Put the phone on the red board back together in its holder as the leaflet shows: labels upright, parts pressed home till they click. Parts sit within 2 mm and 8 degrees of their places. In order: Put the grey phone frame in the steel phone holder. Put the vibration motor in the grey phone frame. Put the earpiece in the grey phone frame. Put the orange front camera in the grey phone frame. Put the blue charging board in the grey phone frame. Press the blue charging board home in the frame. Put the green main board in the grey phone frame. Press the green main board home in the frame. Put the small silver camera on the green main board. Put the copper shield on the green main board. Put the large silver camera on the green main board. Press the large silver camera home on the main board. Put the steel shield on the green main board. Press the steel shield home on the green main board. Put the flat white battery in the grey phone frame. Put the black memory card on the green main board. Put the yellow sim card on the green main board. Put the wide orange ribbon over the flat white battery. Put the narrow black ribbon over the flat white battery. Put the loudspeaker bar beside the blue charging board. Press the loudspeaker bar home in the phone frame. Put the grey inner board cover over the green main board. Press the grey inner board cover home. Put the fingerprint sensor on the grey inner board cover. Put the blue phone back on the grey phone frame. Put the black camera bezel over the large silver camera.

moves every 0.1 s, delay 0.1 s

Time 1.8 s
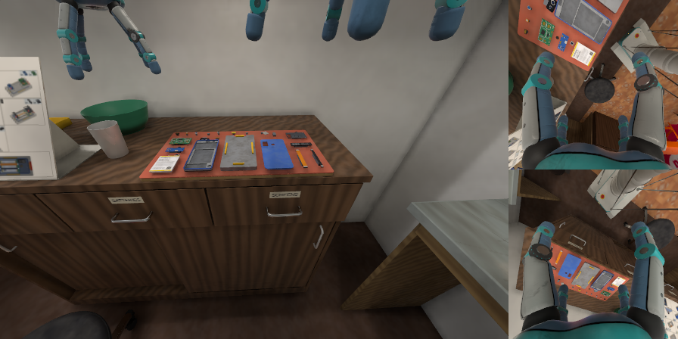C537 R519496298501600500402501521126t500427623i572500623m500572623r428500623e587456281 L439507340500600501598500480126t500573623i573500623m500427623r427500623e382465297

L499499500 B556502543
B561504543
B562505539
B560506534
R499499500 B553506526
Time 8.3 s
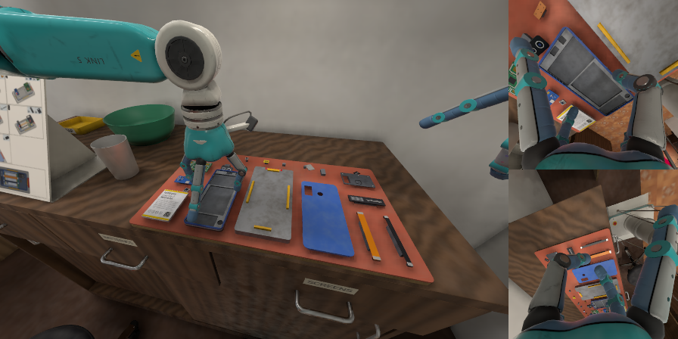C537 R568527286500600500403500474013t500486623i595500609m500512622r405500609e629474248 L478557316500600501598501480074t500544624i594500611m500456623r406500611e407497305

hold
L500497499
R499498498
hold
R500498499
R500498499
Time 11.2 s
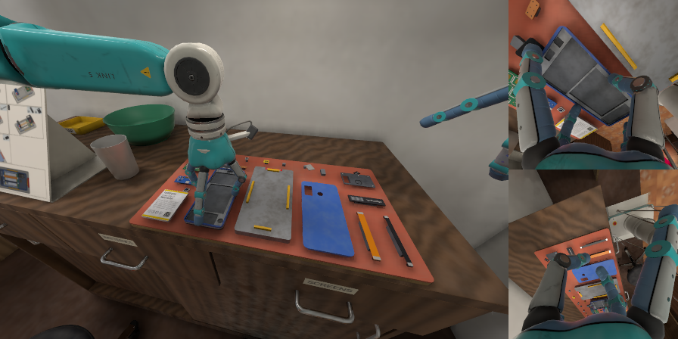C537 R568527285500600500403500474016t500485623i596500609m500515623r404500609e629474248 L479561317500600500598501480060t500536623i585500617m500463623r415500617e408499305

L516484498t500485496i497500502m500522493r503500502
L529485498t500484495i497500502m500524492r503500502
L542488498
L547493498t500483495m500526491
L544499498
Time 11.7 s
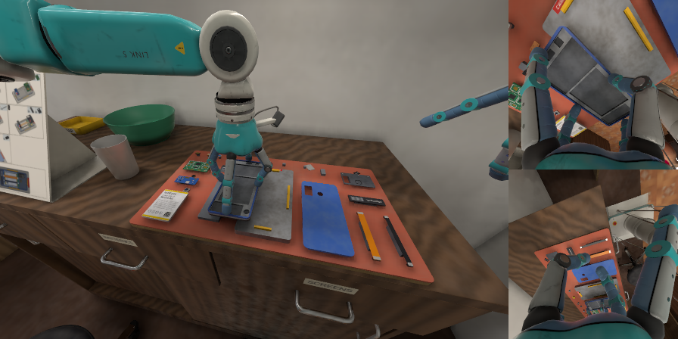C537 R568527285500600500403500474016t500485623i596500609m500515623r404500609e629474248 L493555316500600500598500480060t500536623i580500620m500463623r420500620e419497308

L532505498
L518508498
L507507499
hold
L500499499
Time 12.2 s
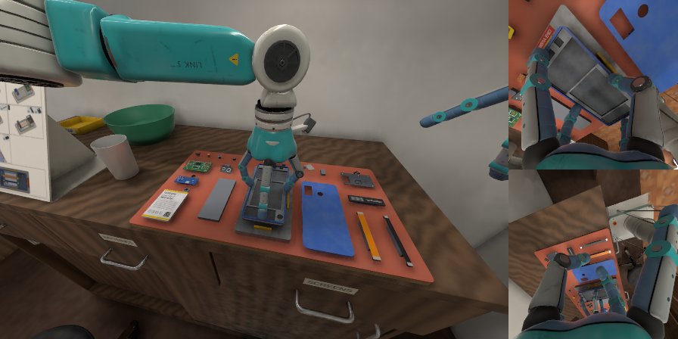C537 R568527285500600500403500474016t500485623i596500609m500515623r404500609e629474248 L505558316499600500598501480060t500536623i580500620m500463623r420500620e434498307

hold
hold
hold
hold
hold
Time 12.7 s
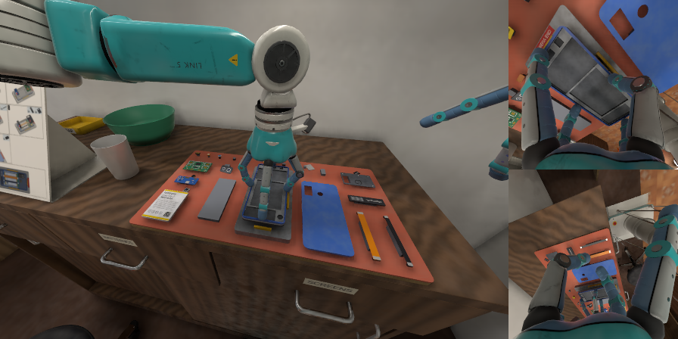C537 R568527285500600500403500474016t500485623i596500609m500515623r404500609e629474248 L505558316500600500598500480060t500536623i580500620m500463623r420500620e434498307

L500500499
L500501500
L500502500
L500503499
L500504499
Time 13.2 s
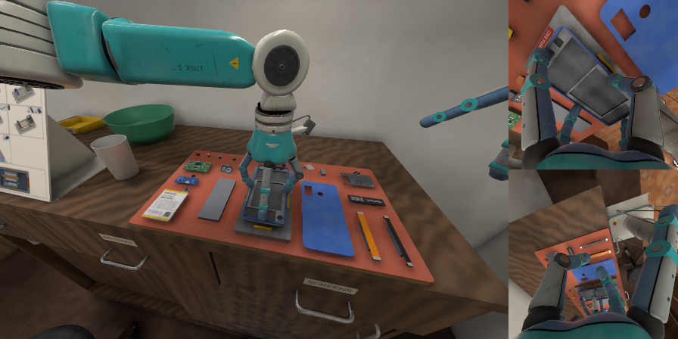C537 R568527285500600500403500474016t500485623i596500609m500515623r404500609e629474248 L506559316500600500598500480060t500536623i580500620m500463623r420500620e434499307

L500504499
L500504499
L500505499
L500508499
L499512499
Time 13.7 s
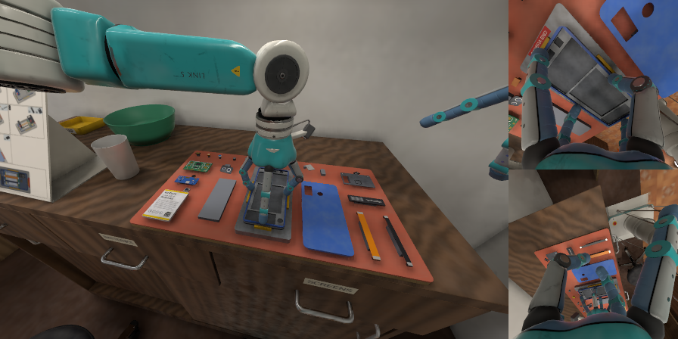C537 R568527285500600500403500474016t500485623i596500609m500515623r404500609e629474248 L506561317500600501598500480060t500536623i580500620m500463623r420500620e435500307

L499513499
hold
hold
hold
hold
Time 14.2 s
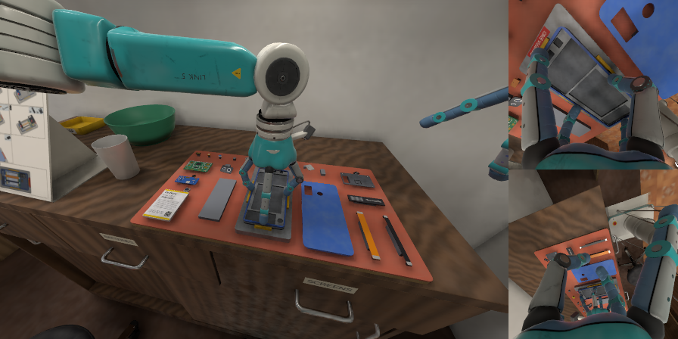C537 R568527285500600500403500474016t500485623i596500609m500515623r404500609e629474248 L506561317500600501598500480060t500536622i580500620m500462622r420500620e435500307

L499505499t500486496i501500499m500524494r499500499
L499500499t500494499i508500495m500514498r492500495
L499499499t500503500i513500491m500501500r489500493
L499498499t500506501i514500490m500496501r489500493
L499497499t500506501i510500492m500495501r491500493
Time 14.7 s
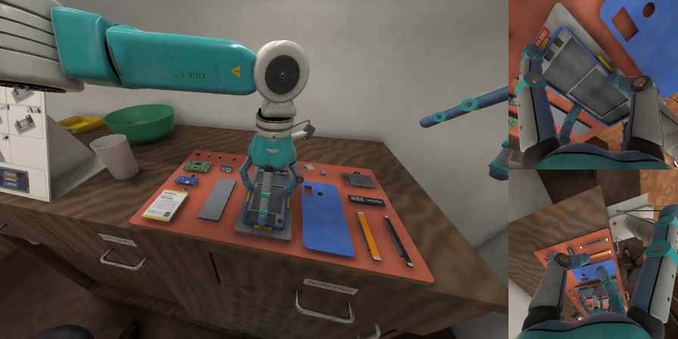C537 R568527285500600500403500474016t500485623i596500609m500515623r404500609e629474248 L506561316499600500598501480061t500537623i588500615m500463623r412500616e435499307

L500496499t500506501i506500495r493500494
L500492500t500502500m500498500r497500497
L500488500r497500497
L499486499t500499500r498500498
L500487499t500499500r498500498
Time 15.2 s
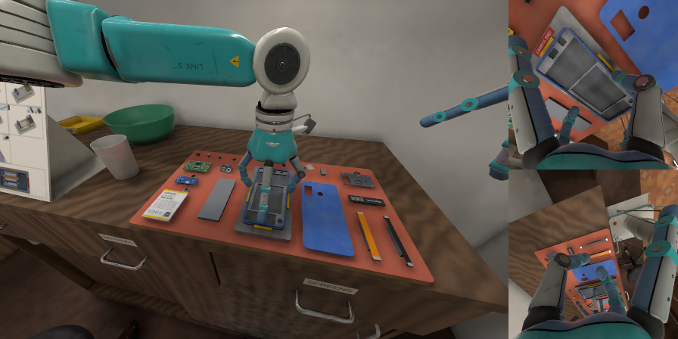C537 R568527285500600500403500474016t500485623i596500609m500515623r404500609e629474248 L506558316500600500598500480071t500542623i596500609m500458623r408500612e434498307

L500492499r496500496
hold
hold
L498495501500497500500t500496500m500504500
L496492504500494500500t500488500m500512500
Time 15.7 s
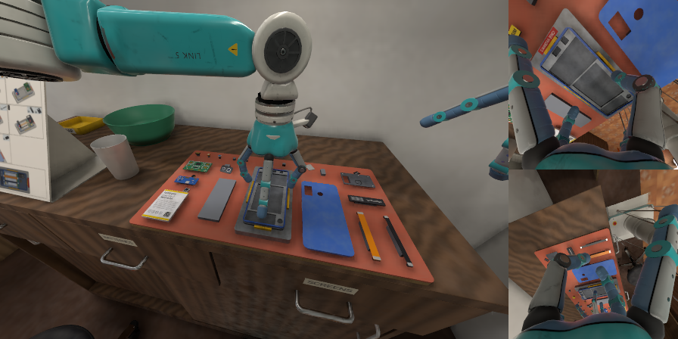C537 R568527285500600500403500474016t500485623i596500609m500515623r404500609e629474248 L506555316500600500598500481070t500542623i596500609m500458623r408500612e434497308

L492493510500489500500t500488500m500512500
L488495514500484500500t500487500m500512500
L483497519500478500500t500487500m500513500
L480498523500474500500t500487500m500513500
L478499525500472500500t500488500m500513500
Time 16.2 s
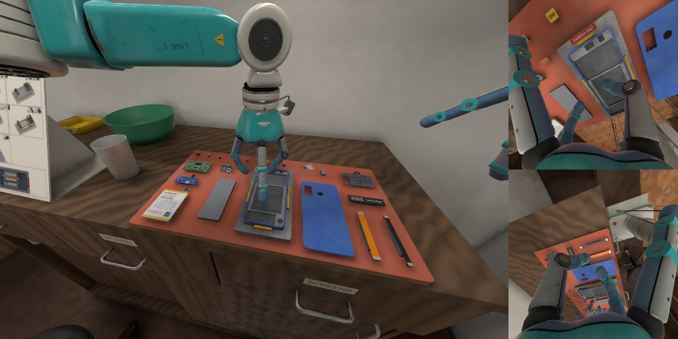C537 R568527285500600500403500474016t500485623i596500609m500515623r404500609e629474248 L499553324500600500599500510034t500523624i596500609m500475624r408500612e430496309

L478499526500471500500t500494499m500506499
L478500526501470500500t500496499m500507499
L478500526501470500500t500496498m500505498e489504498
L479500525500471500500t500493497i497500503m500510496r498500498
L478501526500471500500t500499500i501500500m500502500r496500496
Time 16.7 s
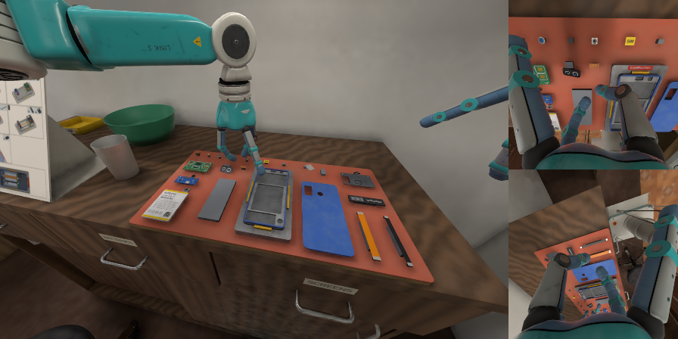C537 R568527285500600500403500474016t500485623i596500609m500515623r404500609e629474248 L488553338500600500579500561012t500512622i596500609m500487622r408500612e422496308

L478502526500471500500t500497499i498500502m500506498r497500497
L479503525500472500500t500502501i501500499m500499501r495500496
L480503523501474500500t500502502m500498502
L482503521501476501500t500503502m500496502
L485503516500481501500
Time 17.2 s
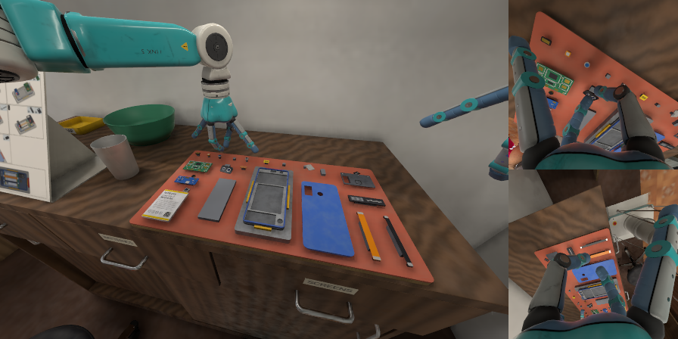C537 R568527285500600500403500474016t500485623i596500609m500515623r404500609e629474248 L476555352500600500538500593009t500511623i595500610m500489622r405500610e419497308

L490503511500486500500
L494505507501492500500
L497505503501496500500
L499502500500498500500
L500500499
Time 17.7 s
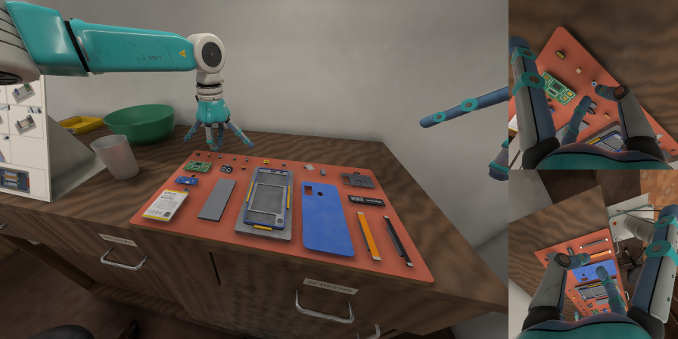C537 R568527285500600500403500474016t500485623i596500609m500515623r404500609e629474248 L472558357500600501519499598012t500512623i595500610m500487623r404500609e419497307

L500499499
hold
hold
L500506499
L501514500
L501515500
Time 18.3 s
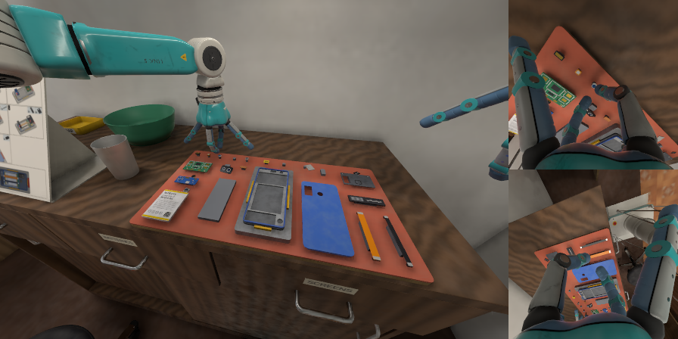C537 R568527285500600500403500474016t500485623i596500609m500515623r404500609e629474248 L472561357500600500519500598012t500512623i595500610m500487623r404500609e420498307

L500510500
L500504499
hold
hold
hold
Lt500494500m500505500
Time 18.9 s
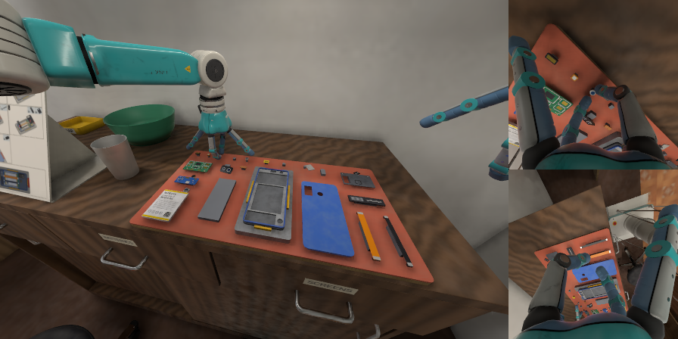C537 R568527285500600500403500474016t500485623i596500609m500515623r404500609e629474248 L472565357500600500519500598012t500512623i595500610m500487623r404500609e422500307

hold
Lt500494500m500505500
Lt500498499m500502499
Lt500495496i500500499m500508495r501500500
Lt500494496i499500501m500509495r502500502
Lt500494497i498500502m500508496r503500503
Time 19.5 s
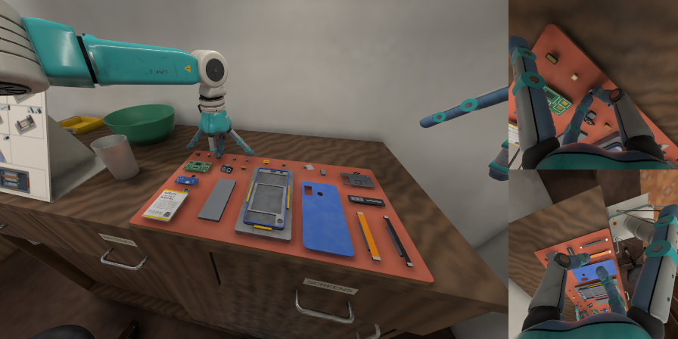C537 R568527285500600500403500474016t500485623i596500609m500515623r404500609e629474248 L472565357500600500519500598002t500507623i595500610m500492623r404500609e422500307

Lt500495498i498500502m500508496r503500502
Lt500496498i496500503m500507496r504500503
Li496500503m500506497r504500503
Li496500503r506500504
Li496500503
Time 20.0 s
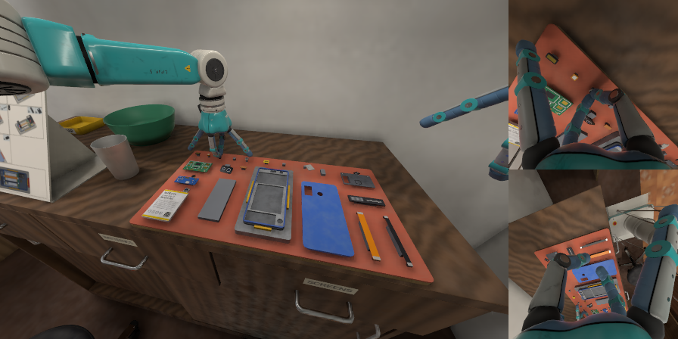C537 R568527285500600500403500474016t500485623i596500609m500515623r404500609e629474248 L472564357500600500519500598000t500504622i590500614m500493622r410500613e422500307

L500497499r505500503
L500493498i498500501r504500503
L501490497t500497498i501500499r504500502
L504488492i501500499r502500501
L508487485i498500501
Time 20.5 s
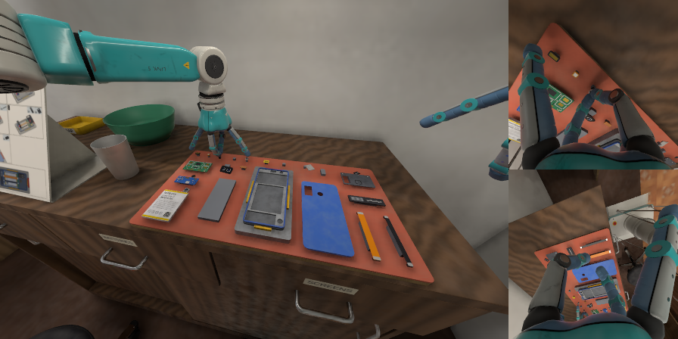C537 R568527285500600500403500474016t500485623i596500609m500515623r404500609e629474248 L473563357500600500519500598000t500504622i586500617m500494622r417500619e421499307

L514488476r501500500
L521490467
L525491460i497500502m500505497
L526493457e504510496
L526495456
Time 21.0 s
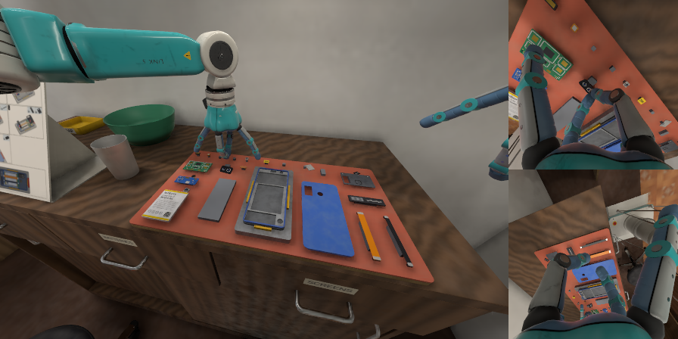C537 R568527285500600500403500474016t500485623i596500609m500515623r404500609e629474248 L482557343500600501519499598000t500505622i584500618m500494622r420500619e419500306

L526495456
L527497456
L527498456
L527498456
L527499455
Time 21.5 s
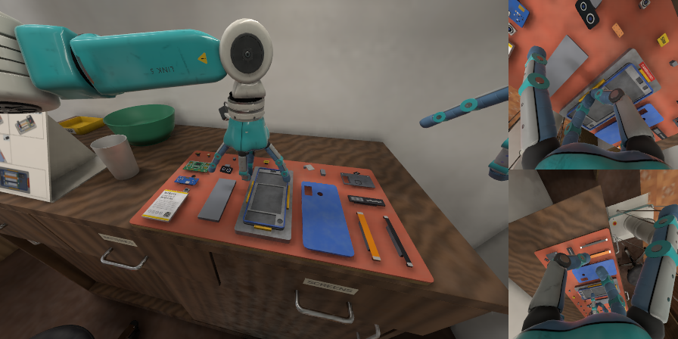C537 R568527285500600500403500474016t500485623i596500609m500515623r404500609e629474248 L495556322500600501519499598000t500505622i582500619m500494622r420500619e425505304

L524501460
L521503465
L516504473
L509506484
L505505492
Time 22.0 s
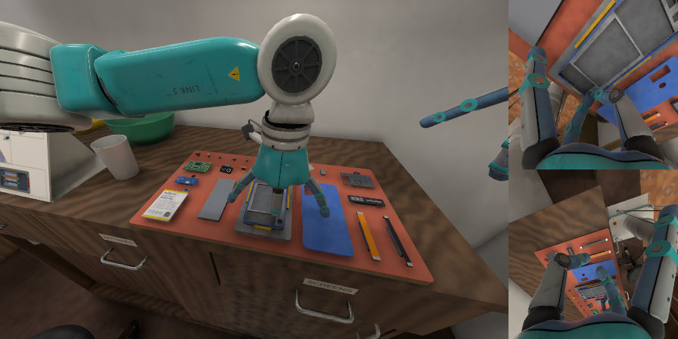C537 R568527285500600500403500474016t500485623i596500609m500515623r404500609e629474248 L508558300500600501519499598000t500505622i582500619m500494622r420500619e436510301

hold
L500500499
hold
hold
hold
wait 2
